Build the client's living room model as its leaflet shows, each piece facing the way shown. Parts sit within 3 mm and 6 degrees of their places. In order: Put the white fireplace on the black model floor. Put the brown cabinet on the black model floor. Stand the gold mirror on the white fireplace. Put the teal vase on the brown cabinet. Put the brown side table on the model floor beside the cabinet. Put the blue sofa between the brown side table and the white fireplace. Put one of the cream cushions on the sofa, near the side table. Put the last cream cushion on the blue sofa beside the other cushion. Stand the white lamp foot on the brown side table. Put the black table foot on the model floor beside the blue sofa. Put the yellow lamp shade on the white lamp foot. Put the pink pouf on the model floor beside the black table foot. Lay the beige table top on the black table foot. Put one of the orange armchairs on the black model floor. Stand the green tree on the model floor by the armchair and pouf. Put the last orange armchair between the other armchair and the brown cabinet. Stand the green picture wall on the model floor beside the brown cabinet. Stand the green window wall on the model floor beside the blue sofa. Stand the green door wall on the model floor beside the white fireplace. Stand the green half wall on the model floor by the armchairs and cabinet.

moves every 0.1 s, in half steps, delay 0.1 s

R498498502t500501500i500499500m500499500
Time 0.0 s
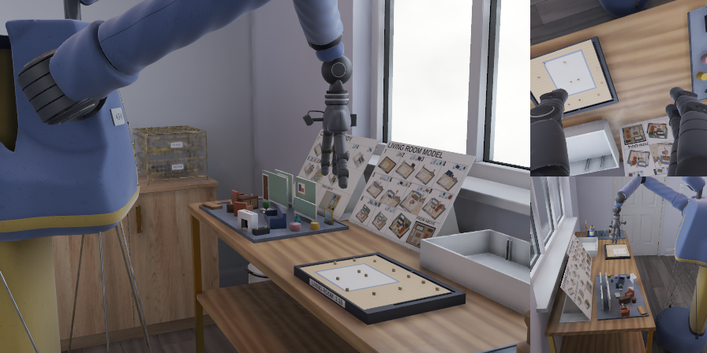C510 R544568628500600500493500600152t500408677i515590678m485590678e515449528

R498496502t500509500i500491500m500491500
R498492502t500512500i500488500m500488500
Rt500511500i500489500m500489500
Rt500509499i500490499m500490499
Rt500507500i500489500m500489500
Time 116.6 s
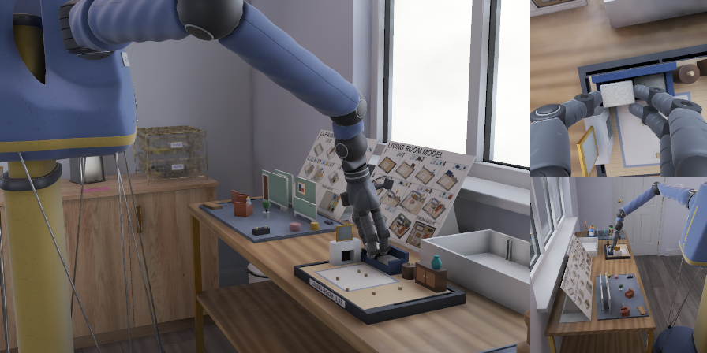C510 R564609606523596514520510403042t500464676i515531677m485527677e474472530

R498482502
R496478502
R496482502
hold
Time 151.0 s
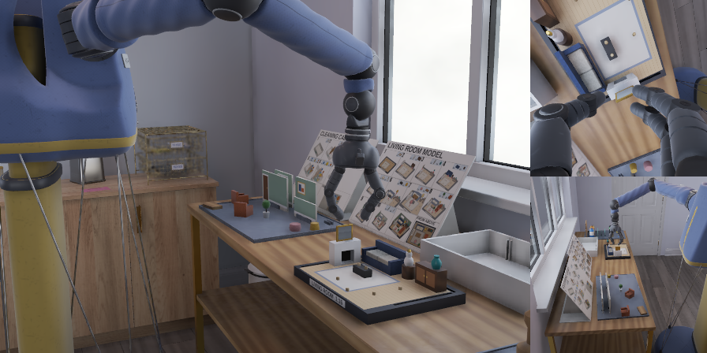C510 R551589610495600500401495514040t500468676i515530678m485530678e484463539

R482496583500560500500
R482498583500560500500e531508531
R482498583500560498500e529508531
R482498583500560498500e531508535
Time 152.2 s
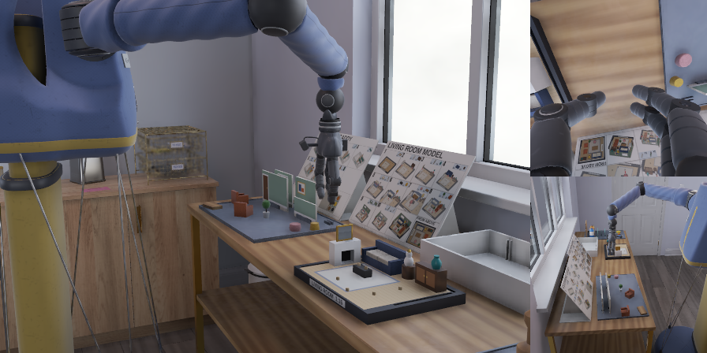C510 R542588663500600504491496600040t500468676i515530678m485530678e505469565

R482498583500560500500e535488566
R484496583500560500500e535482572
R484496581500558498500e531500569
R483498579500556500500e527514563
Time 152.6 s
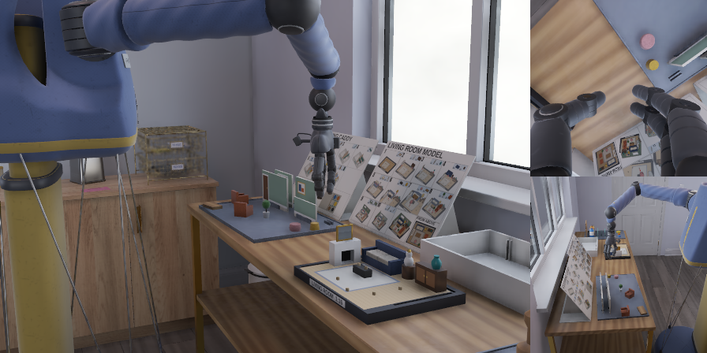C510 R539588681501600503535497593040t500468676i515530678m485530678e513467580

R485500571500552500500e525504565
R487502564500546500500e521486563
R488512558500540500500e519490561
R488524550500536500500
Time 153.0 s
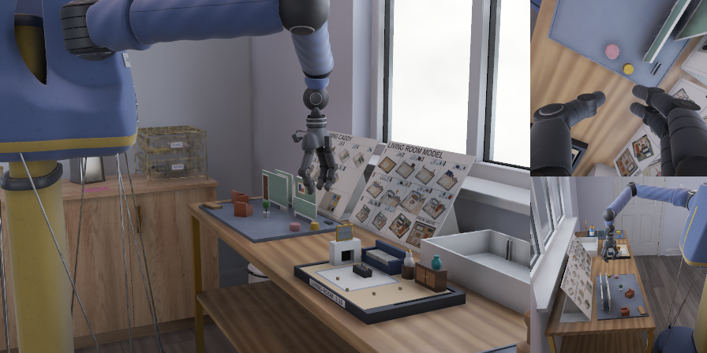C510 R536589696502600502568497573040t500468676i515530678m485530678e519466595

R490534540500528498500
R491550526500518498500
R495554514500510500500
R498554506
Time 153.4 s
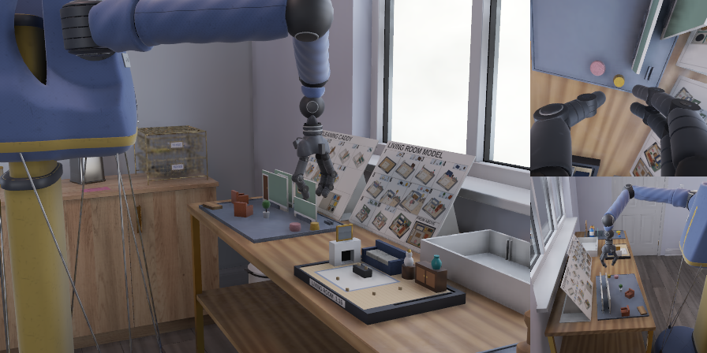C510 R535597705502600501582498557040t500468676i515530678m485530678e522472605

R496552502e500536502
R498546500e500528502
R498528500
hold
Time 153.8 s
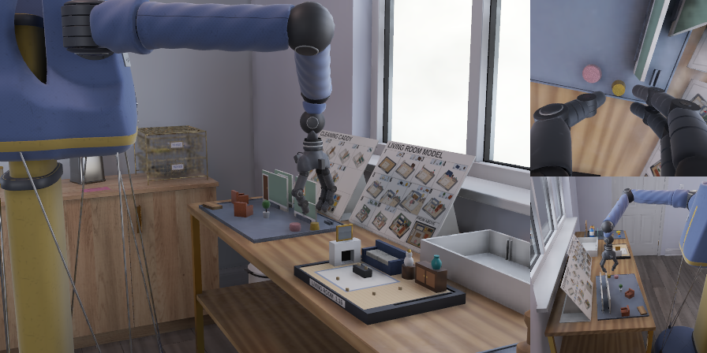C510 R535609705502600501583498556040t500468676i515530678m485530678e523479607

hold
hold
R496516500502500498500
R496532498
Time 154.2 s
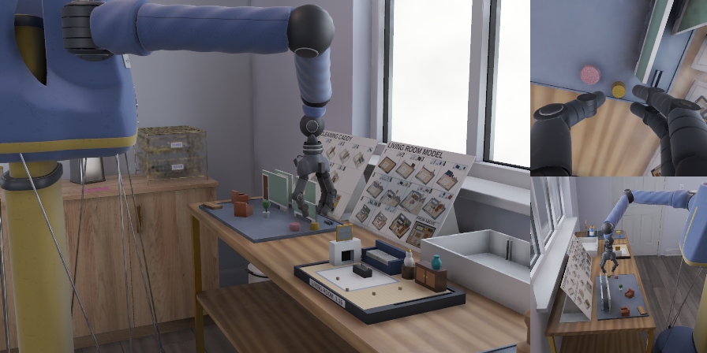C510 R535610705502600501583498556040t500468676i515530678m485530678e523479607

R498542496
R498538498
R498532500
R496522502e500512504
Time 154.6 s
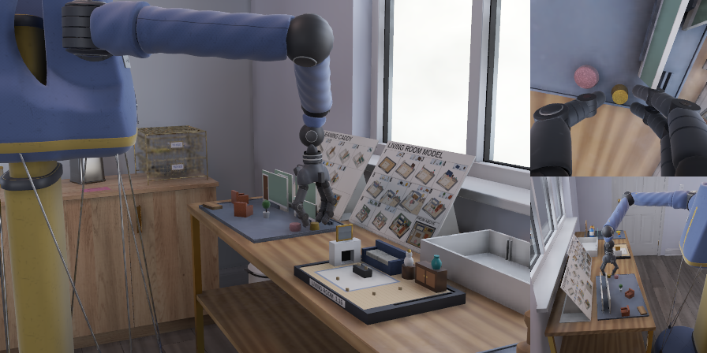C510 R535618704502600502583497556040t500468676i515530678m485530678e522485607

R496510502
R498504502t500503501i500496500m500496500
Rt500511501i500488500m500488500
hold
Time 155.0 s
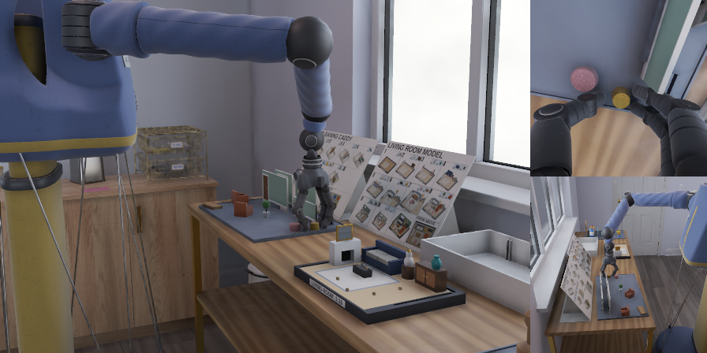C510 R535621704502600502583497556038t500469676i515530678m485530678e523486607

Rt500503499i500498499m500498499
Rt500509497i500495498m500495498
Rt500511497i500493498m500493498
Rt500512497
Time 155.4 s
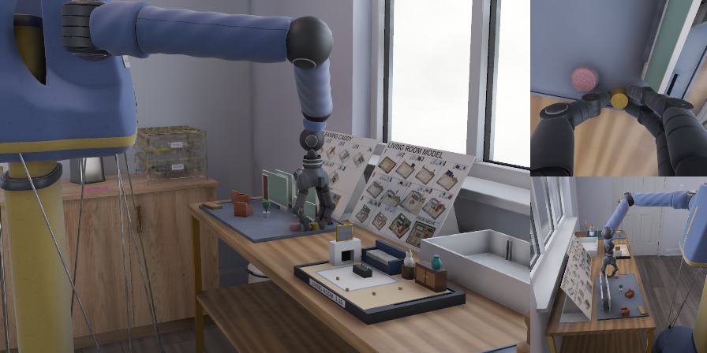C510 R535621704502600501583498556024t500475676i515521677m485521677e523486608

Rt500506499i500496499m500495499
R498502502t500504499i500498499m500497499
R498494502
R498482502
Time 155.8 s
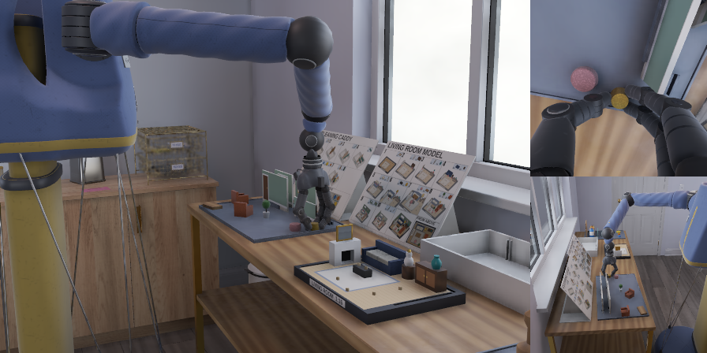C510 R535621704502600502583497556018t500478676i515519677m485519678e523486607

R498474502
R498472502
R496482502t500506498i500496499m500496499
Rt500507498i500495499m500495499
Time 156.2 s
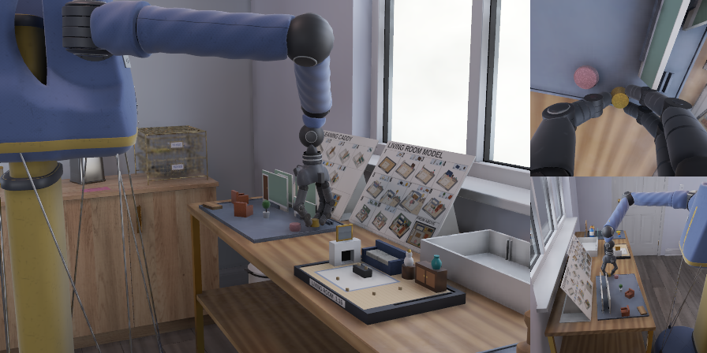C510 R535617705503600502583497556018t500478676i515519677m485519677e522484606

hold
R500496500t500508497i500494498m500494498
Rt500509497i500493498m500493497
Rm500492497
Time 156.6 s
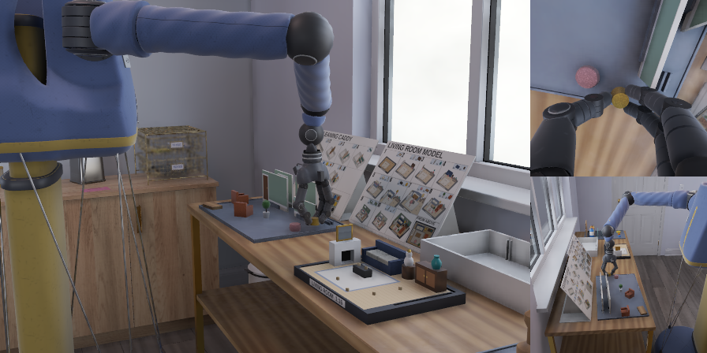C510 R535616705503600502583497556017t500479676i515519677m485519678e522484606

R498486500t500510497i500492498
R502462496
R509436482t500512496i500491497m500491497e495462474
R518416461e490444454
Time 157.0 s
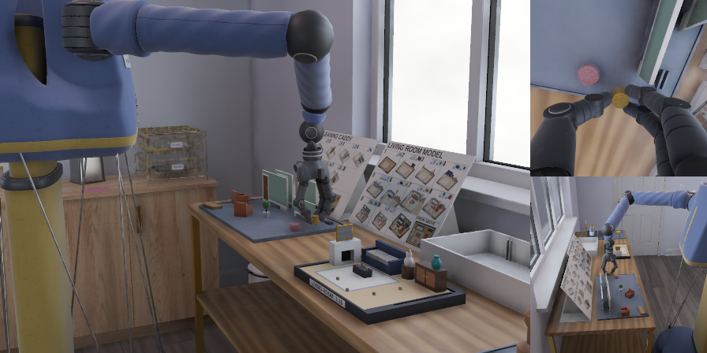C510 R535613704503600502583496556016t500479676i515518678m485518677e522482605

R527418435i500490497m500490497e481444429
R534434411i500491497m500491497e472458415
R538456398t500511496e466472408
R541478390t500510496i500492497m500492497e462486408
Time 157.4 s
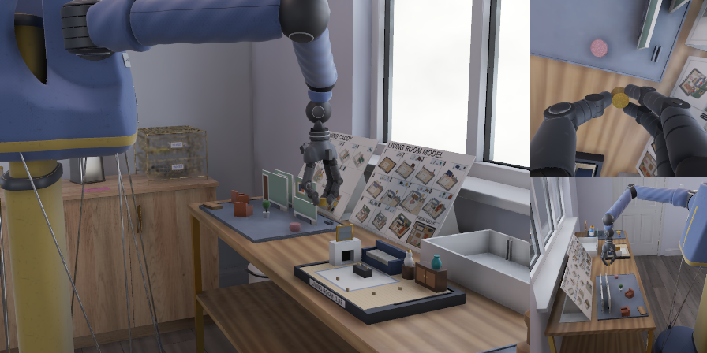C510 R541597691503600502583496556016t500479676i515518678m485518677e518470591

R541488388e460494412
R541494388t500509497m500493498e459498420
R541496388e457500422
R539498386i500493498e457500428
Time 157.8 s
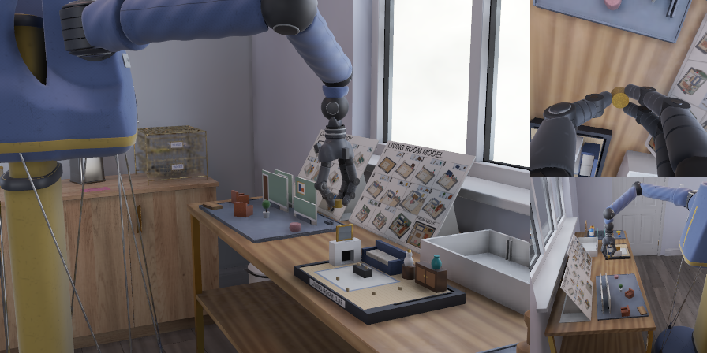C510 R550594666503600503583496556016t500479676i515518678m485518677e509468572

R539498386498500498500e455498428
R541496386e457498436
R541496386e458500442
R539496386t500508497m500494498e462502450
